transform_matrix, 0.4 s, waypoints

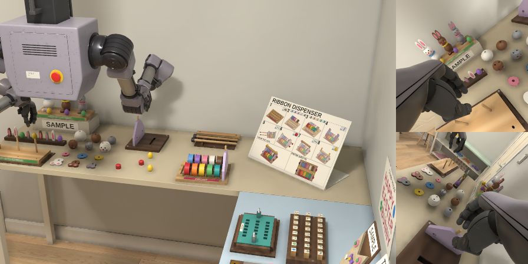R 552 -130 990, -1 3 -100, -5 100 3, 24, tips 15 27 124, 22 66 126, 5 66 125, -11 40 66, -27 38 59. L 313 324 975, 0 0 -100, -100 0 0, 20, tips 15 -30 125, 22 -65 126, 5 -64 125, -11 -40 67, -27 -37 59. Base. Camera -1583 -865 1849, 90 19 -40, 21 -98 0
right matrix: -0.999 -0.047 -0.008 0.552 -0.047 0.998 0.030 -0.130 0.007 0.030 -1.000 0.990; gripper: 0.024; thumb: 0.015 0.027 0.124; index: 0.022 0.066 0.126; middle: 0.005 0.066 0.125; ring: -0.011 0.040 0.066; little: -0.027 0.038 0.059
left matrix: 0.000 -1.000 0.001 0.313 -1.000 0.000 0.002 0.324 -0.002 -0.001 -1.000 0.975; gripper: 0.020; thumb: 0.015 -0.030 0.125; index: 0.022 -0.065 0.126; middle: 0.005 -0.064 0.125; ring: -0.011 -0.040 0.067; little: -0.027 -0.037 0.059
base: 0.000 0.000 0.000

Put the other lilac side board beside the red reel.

right matrix: -0.999 -0.039 0.000 0.568 -0.039 0.999 0.026 -0.096 -0.001 0.026 -1.000 0.940; gripper: 0.025; index: 0.022 0.067 0.126; ring: -0.011 0.041 0.065
left matrix: 0.000 -1.000 0.000 0.313 -1.000 0.000 -0.001 0.323 0.001 0.000 -1.000 0.975; gripper: 0.019; thumb: 0.015 -0.029 0.125; index: 0.022 -0.064 0.126; ring: -0.011 -0.041 0.066
